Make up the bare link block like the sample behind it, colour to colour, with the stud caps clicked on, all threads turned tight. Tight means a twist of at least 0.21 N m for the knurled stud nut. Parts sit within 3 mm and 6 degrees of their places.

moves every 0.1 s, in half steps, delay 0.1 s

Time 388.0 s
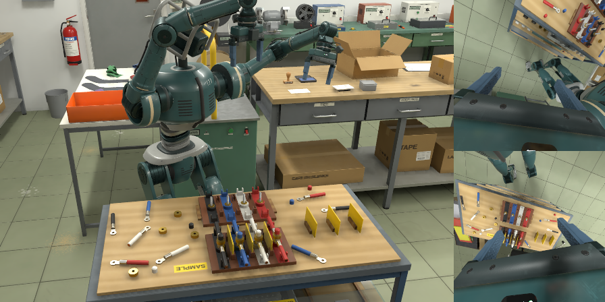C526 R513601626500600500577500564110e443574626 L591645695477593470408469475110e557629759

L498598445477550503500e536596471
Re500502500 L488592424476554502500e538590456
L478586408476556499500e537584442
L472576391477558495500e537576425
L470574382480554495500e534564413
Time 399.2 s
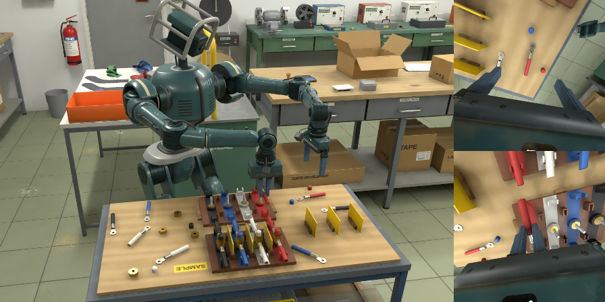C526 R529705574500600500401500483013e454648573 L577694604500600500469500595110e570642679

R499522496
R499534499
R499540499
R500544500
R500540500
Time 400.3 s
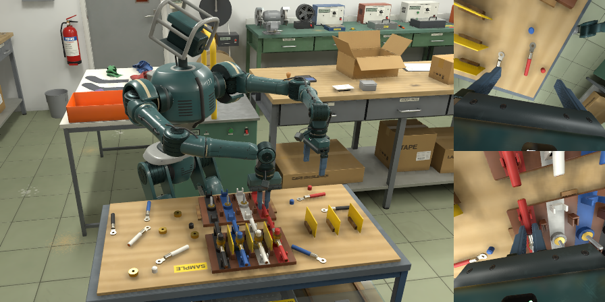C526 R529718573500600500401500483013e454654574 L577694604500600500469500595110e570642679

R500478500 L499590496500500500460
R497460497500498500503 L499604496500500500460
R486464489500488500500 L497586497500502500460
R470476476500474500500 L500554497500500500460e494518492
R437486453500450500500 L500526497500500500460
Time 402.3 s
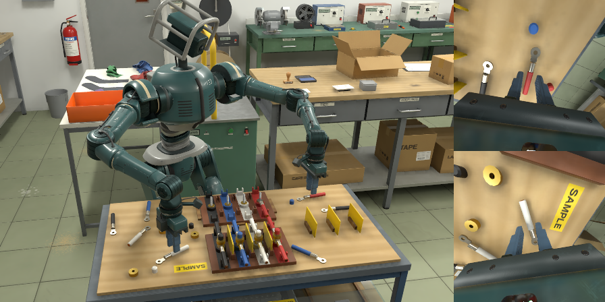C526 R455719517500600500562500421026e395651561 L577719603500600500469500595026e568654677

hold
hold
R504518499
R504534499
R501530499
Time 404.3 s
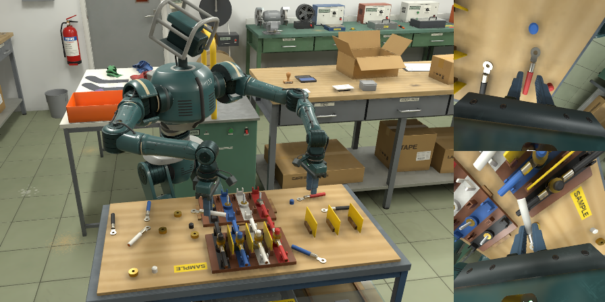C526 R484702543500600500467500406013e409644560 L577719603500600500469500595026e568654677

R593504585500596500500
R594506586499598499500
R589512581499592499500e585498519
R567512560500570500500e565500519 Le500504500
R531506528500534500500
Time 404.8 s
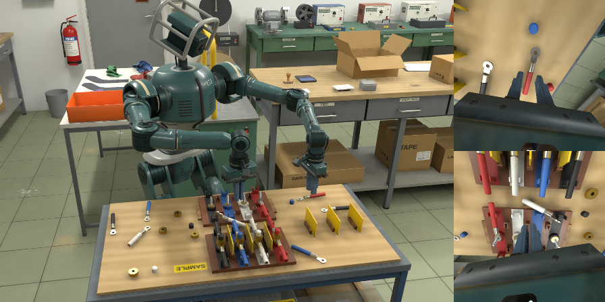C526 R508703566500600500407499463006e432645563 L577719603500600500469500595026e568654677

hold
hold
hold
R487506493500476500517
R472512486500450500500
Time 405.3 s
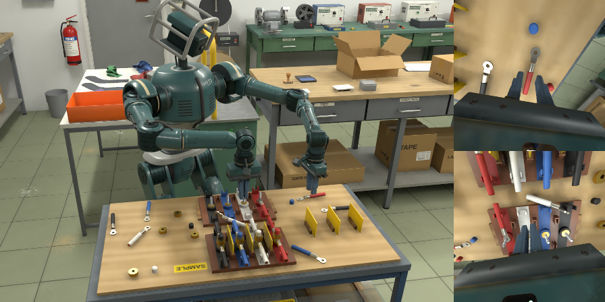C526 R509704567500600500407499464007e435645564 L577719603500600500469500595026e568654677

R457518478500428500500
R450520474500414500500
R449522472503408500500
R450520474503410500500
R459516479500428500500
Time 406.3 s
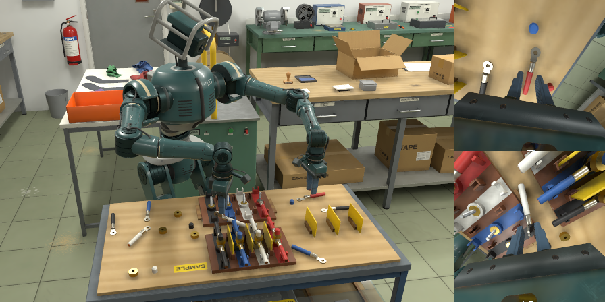C526 R493711558500600500480500402023e418648560 L577719603500600500469500595026e568654677

R501506501
R501516501
R500532500
R500542500
R500532500
R501516499
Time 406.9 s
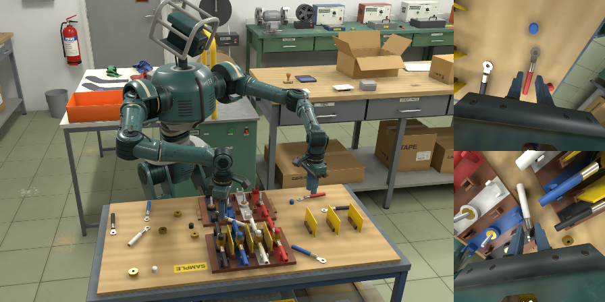C526 R493717558500600500480500402023e419651560 L577719603500600500469500595026e568654677

hold
hold
R500500503500500500485
hold
R500500500
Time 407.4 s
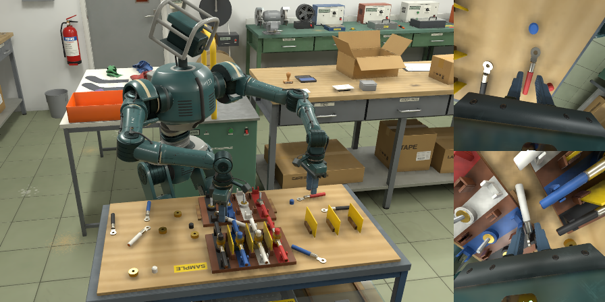C526 R493719558500600500480500402018e419652561 L577719603500600500469500595026e568654677

hold
R500496500
R500482500
R501464499
R503448497497500492500
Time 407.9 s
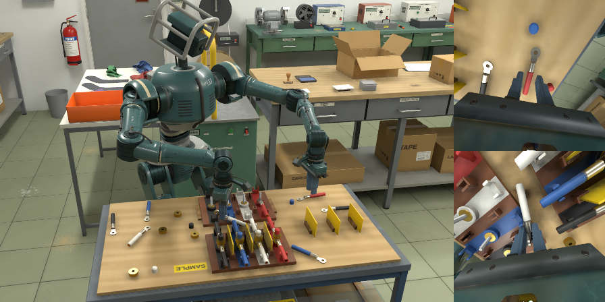C526 R493717559500600500479500402013e419651560 L577719603500600500469500595026e568654677

R504442499496500482500
R503454500496500482500
R504470499497500486500
R503486500500500492500
hold
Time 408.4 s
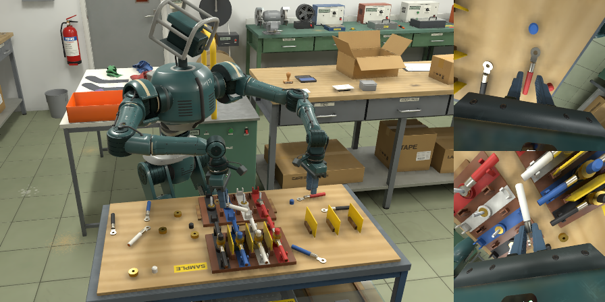C526 R494705558513599497479500402013e412647560 L577719603500600500469500595026e568654677

hold
hold
R491498489498500493500
R477496478496500485500e449494501
R454498461495504479500
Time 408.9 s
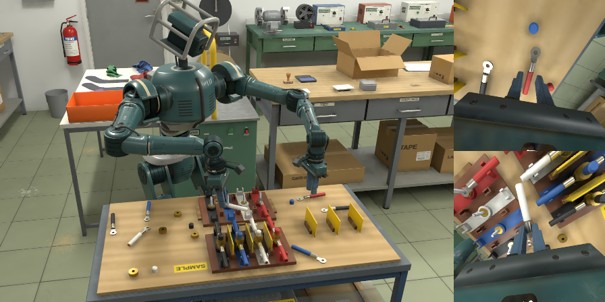C526 R493705557517598496479500402013e410647560 L577719603500600500469500595026e568654677

R437502447497508480500
R423508436497512489500
R416512432499516496500
R413516432500516500500
R413518432499516501500
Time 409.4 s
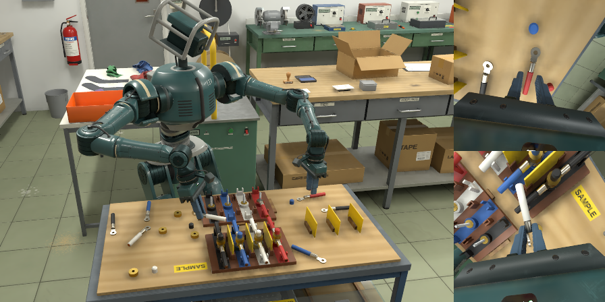C526 R474707541528596491469500405013e387648563 L577719603500600500469500595026e568654677

R417524433499516501500
R426532442500516500500
R447548460500510500500
R469560478499506501500
R487556490
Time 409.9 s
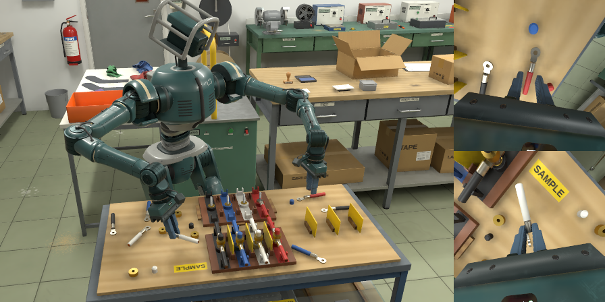C526 R455717526526596488458500409013e376650568 L577719603500600500469500595026e568654677

R497540497
R500522500e506500497
R501510501501500499510
R501502501
R500502500500500500500
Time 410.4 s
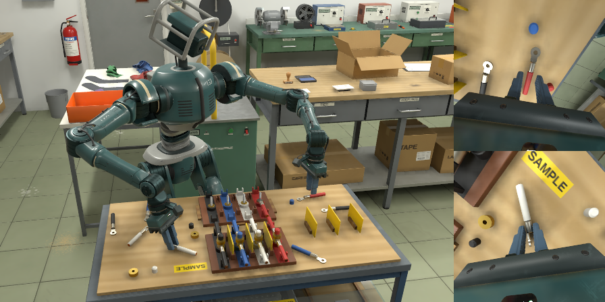C526 R454724526526596488457500410021e377652568 L577719603500600500469500595026e568654677

hold
R499498501
R497486503503500508500
R497472500507502515500
R499466499510512518500
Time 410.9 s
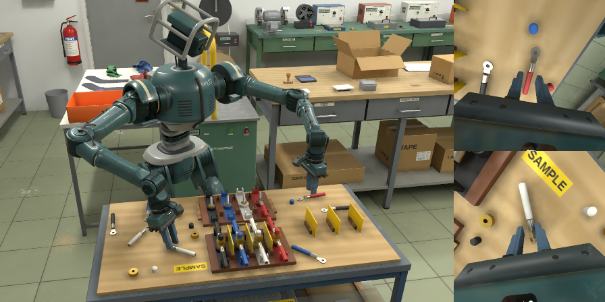C526 R454722526522597489457500410023e377651567 L577719603500600500469500595026e568654677

R501468499510526518477
R508480494509550514500
R515494490507570510500
R520500488506580506500
R520500488504582504500
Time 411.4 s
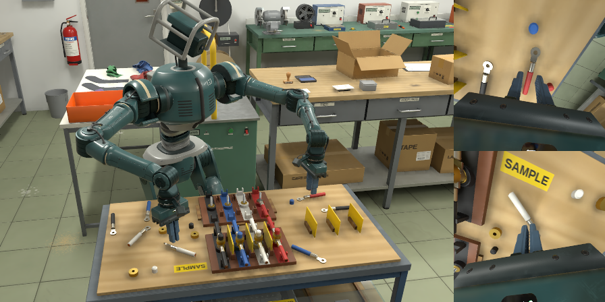C526 R456717524506600493423500436000e386650564 L577719603500600500469500595026e568654677

R518500490506584503500
R518502490506584503500e539500491
R521502490507584501500e537498494
R521500490506582500500e538498492
R517500491504570499500
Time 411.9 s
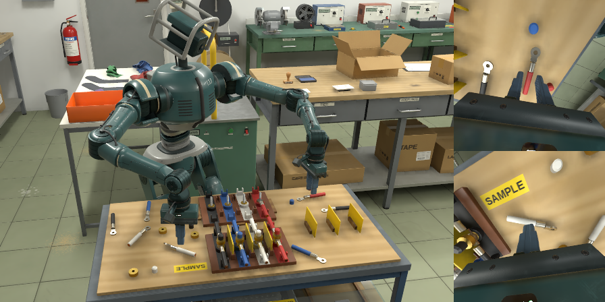C526 R461717522500600497400500509000e397650561 L577719603500600500469500595026e568654677

R514500494504558499500
R508500497503534500500
hold
hold
R496506493499502499500
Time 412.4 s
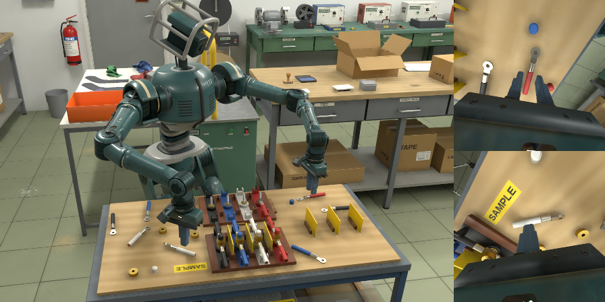C526 R464717521499600500409499542000e402651560 L577719603500600500469500595026e568654677

R491512486499506499500
R493516490
R497518497
R500518500
R501516501
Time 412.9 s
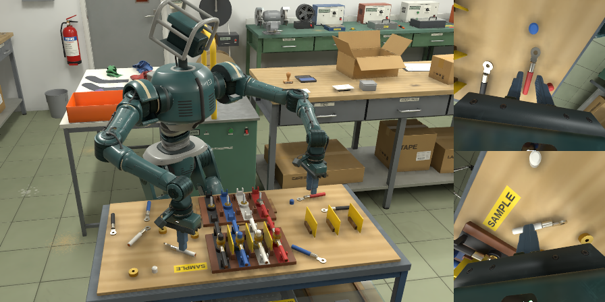C526 R463721519500600499411500545000e401652560 L577719603500600500469500595026e568654677

R503510506
R506504511
R507502515
R507504515
R507506515
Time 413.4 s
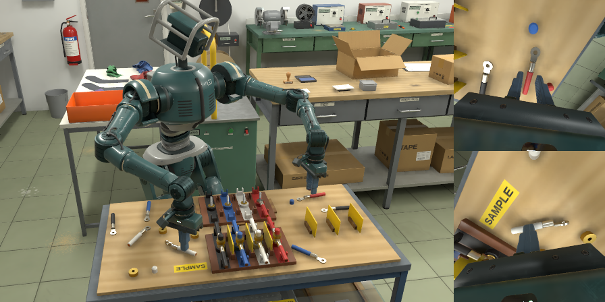C526 R464722521500600499411500545000e402653561 L577719603500600500469500595026e568654677

R506504517
R504488513503500500500
R502472507503500500526
R501460501
R501462501
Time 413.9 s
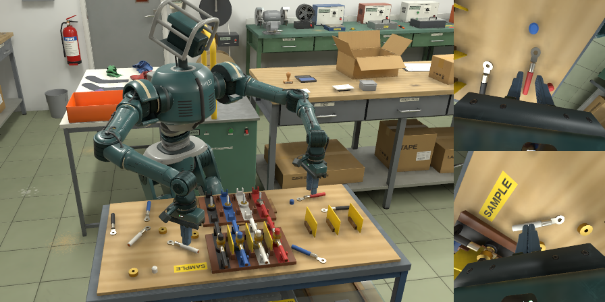C526 R465718524500600500411500545005e401652560 L577719603500600500469500595026e568654677

R500478500
hold
R500500500
hold
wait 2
R497504503500462500500
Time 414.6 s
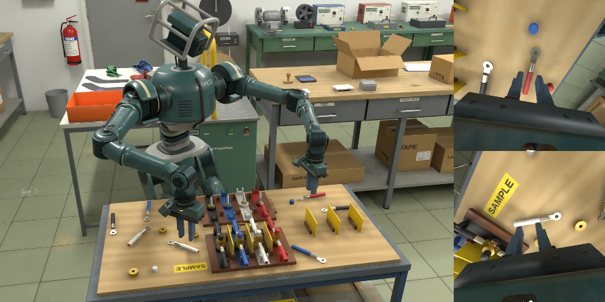C526 R465714524500600500411500545026e400650560 L577719603500600500469500595026e568654677

R493510504500420500500
R490514507500398500500
R490516507500390500500
R490516507500384500500
R490516507500386500500e490498502
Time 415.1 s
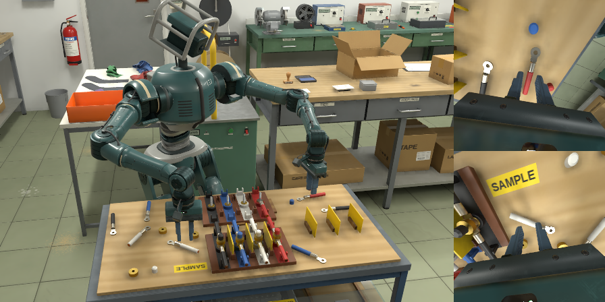C526 R463717525500600500406500466026e398651561 L577719603500600500469500595026e568654677

R490512507500398500500
R492510506500416500500
R496508504501452501500
R499502501501484501500
hold
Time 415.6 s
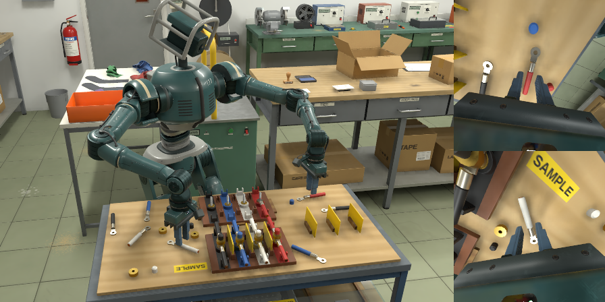C526 R461720527500600500450499413026e396651561 L577719603500600500469500595026e568654677

hold
R500518500500500500500
R500534500
R500530500
R501512499499500499482
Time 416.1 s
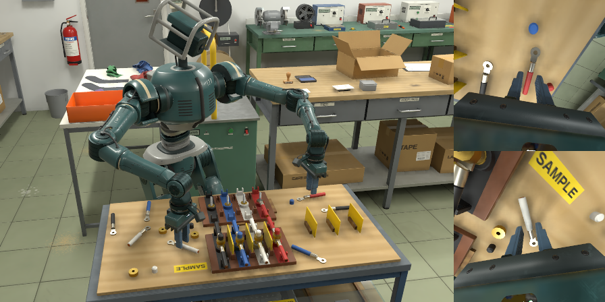C526 R461723527499600500451500413026e397652561 L577719603500600500469500595026e568654677

R500502500
hold
hold
R501498501
R506482506500502500500
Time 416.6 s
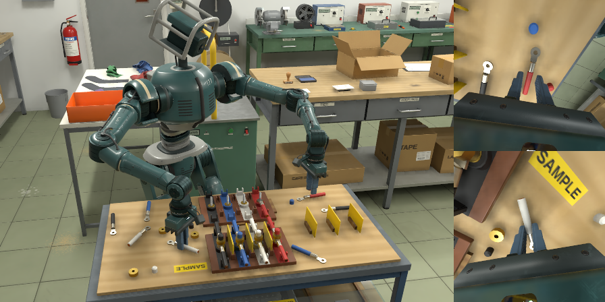C526 R461725527500600499451499413013e397653561 L577719603500600500469500595026e568654677

R517462514500508500500
R543446533500520500500
R564438551500530500500
R576438563500536500500
R576446563501538499500
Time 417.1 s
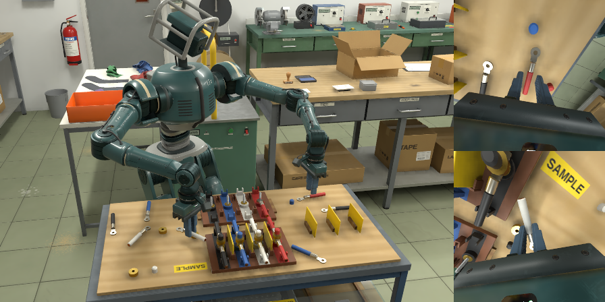C526 R472713535500600499437499422013e403649560 L577719603500600500469500595026e568654677

R564460554501532499500e545482497
R556474546500528500500e547484498
R560490550500530500500
R572500561500534500500
R583504570500540500500
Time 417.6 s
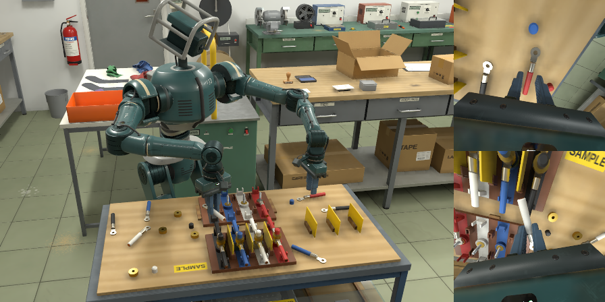C526 R490705551500600499416500445013e417646560 L577719603500600500469500595026e568654677

R589506572501544499500
R584506571501542499500
R573506563500536500500
R553506543499526499500
R531506525499516499500
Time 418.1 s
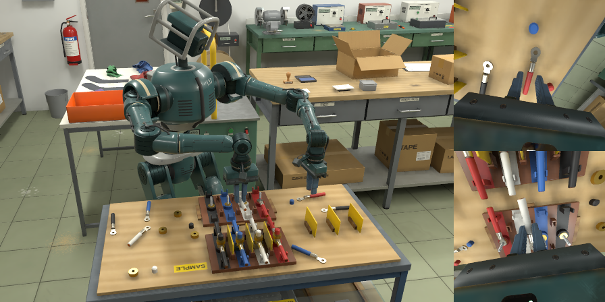C526 R510706567500600500403500476013e435648564 L577719603500600500469500595026e568654677

R514504511500508500500
hold
hold
hold
hold
L503512503
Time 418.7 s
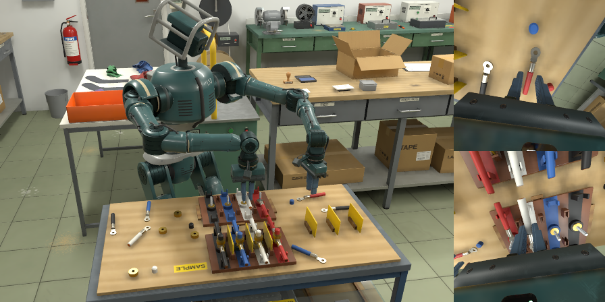C526 R514707571500600500401500483013e439649565 L577719603500600500469500595026e568654677

R499504501 L503522506
R499520501 L503530506
R499538499 L501530501
R499544499 L500522500
R500542500 L500510500
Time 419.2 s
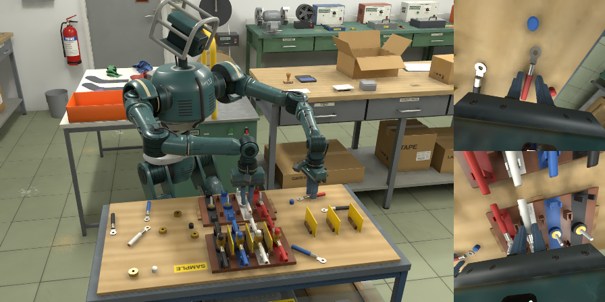C526 R514713571500600500401500483013e439651566 L577726604500600500469500595026e568657677

R500524500
hold
R500500500
L499500499500500500482
hold
L500500500
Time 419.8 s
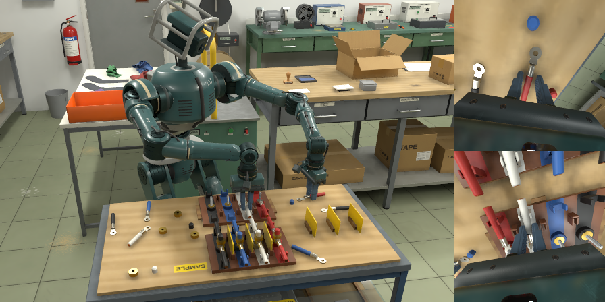C526 R514717571500600500401500483013e439653566 L577726604500600500469500595023e568657677

hold
hold
hold
R500500500500500500510
R500500500500500500508
hold
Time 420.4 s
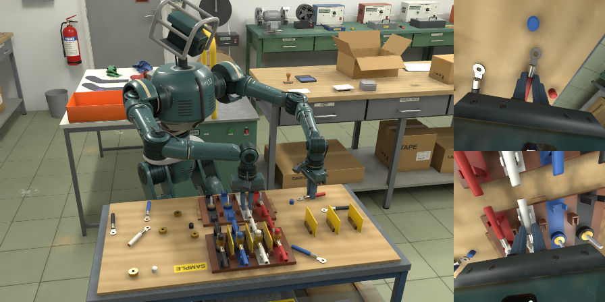C526 R514717571500600500401500483013e439653566 L577726604500600500469500595013e568657677

hold
R499486499 L499488499
R497464497 L496470499500496500500
R479458482500494500500 L477456497500480500500
R449470455500488500500 L446456495500458500500
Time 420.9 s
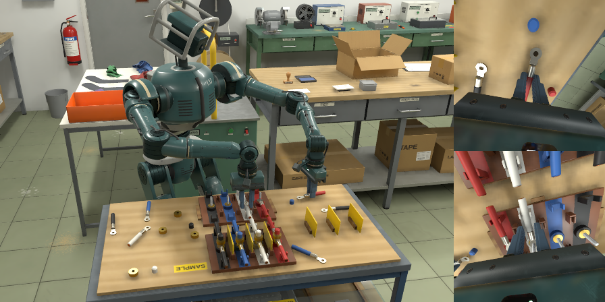C526 R514714570500600500401500483021e439652566 L577723604500600500468500595013e568656678

R424484432500482500519 L416458491501436501500
R411494422500480500500 L395458487501420501500e496482485
R407498418500478500500e412488484 L384462487501410501500e491480475
R407500418501478501500 L381466487501406501500
R406502416501478501500 L382468489501408504500
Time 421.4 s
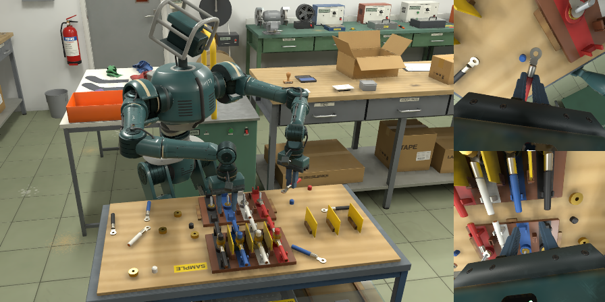C526 R494709553500600499405500467040e419648560 L554712601501600500419501559013e568652675

R403504414500478500500 L387474487501410504500
R403508414500478500500 L402482489501420501500
R404514415500476500500 L432490492501444501500
R403518414500476500500 L460496495500466503500
R403520414499476501500 L483498497
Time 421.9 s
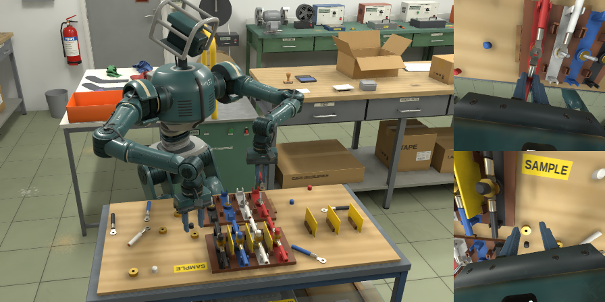C526 R465712527500600500416501446040e396649561 L526706598500600500401500487013e561652664

R404520415499478501500
R406520414500478500500 L500500500500500500500
R404520415500476500500
R410520421499478501500
R423516430499482501500
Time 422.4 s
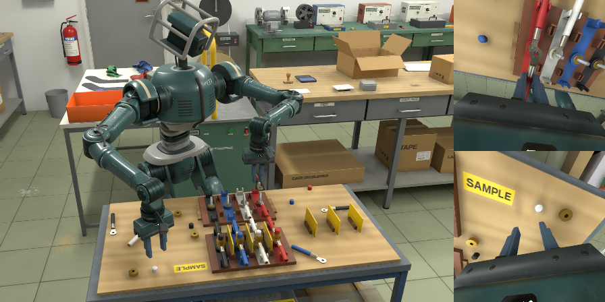C526 R441717506500600501427501431040e392651562 L525706598500600500401500483013e561652664

R447512451500486500500
R471506472500490500500
R489502489
hold
hold
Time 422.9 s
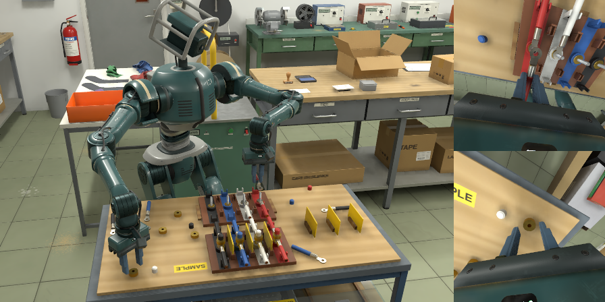C526 R428719495500600500435501424040e396653561 L525706598500600500401500483013e561652664

hold
R501514499 L503512500
R501524499 L503526500
R503522500 L501534499e500510503
R501510499499498499477 L500536500
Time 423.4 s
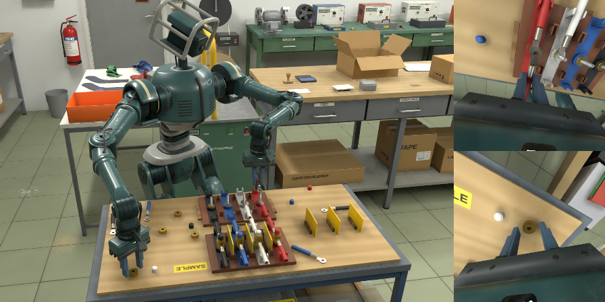C526 R428723495500600500435500424040e397654561 L525710598500600500401500483013e561653664

L500538500
R500500500500500500500 L500538500
L500524500
hold
hold
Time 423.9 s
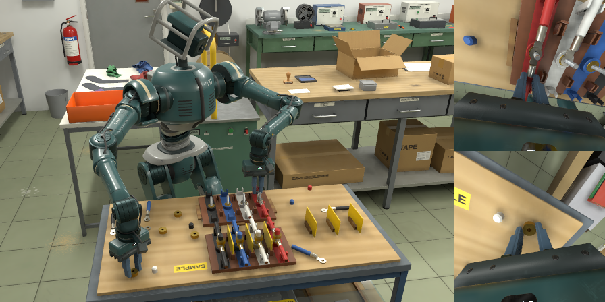C526 R428723495500600500436500423027e397654561 L525718598500600500401500483013e560657664

L500500500500500500510
L500500500500500500508
hold
hold
L500498500
R507482507500492500500 L501482501
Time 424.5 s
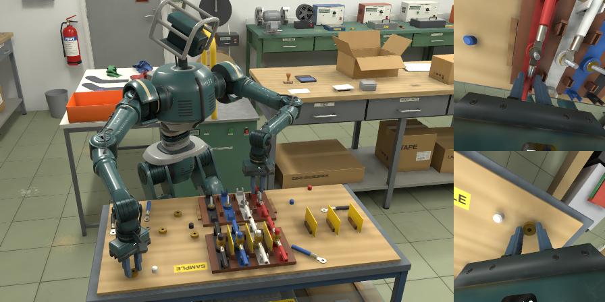C526 R428723495500600500436500423027e397654561 L525718598500600500401500483021e560657664

R516460515500482500500 L504464501500500500505
R542450540500452500500 L521462510500508500500
R573458568500418500500e476472502 L543474519500516500500
R593468585500398500500 L575486534500528500500
R597478589501392501500 L602492547500540500500
